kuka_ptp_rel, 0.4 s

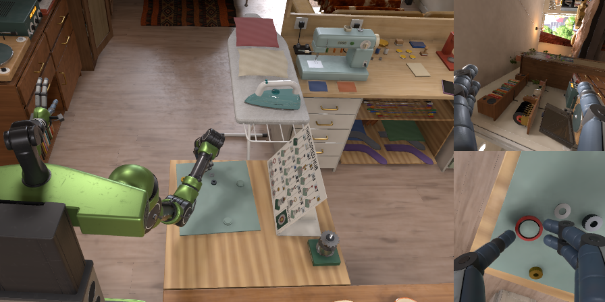R joints 22 32 80 34 -90 126, 660 -389 792, 0 0 -100, -77 -63 0, 36, tips 0 -27 145, 12 26 146, -12 26 146. L joints 0 18 138 0 -87 0, 643 220 1176, 95 0 32, 32 0 -95, 126, tips 0 75 145, 12 -74 147, -12 -74 147. Torso joints 476. Base. Camera -622 -440 2203, 70 -3 -71, 3 -100 7

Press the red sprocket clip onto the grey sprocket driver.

R: PTP_REL {A1 0.00, A2 -0.20, A3 -0.53, A4 0.00, A5 0.61, A6 -0.41}
R: GRIP(36.4)
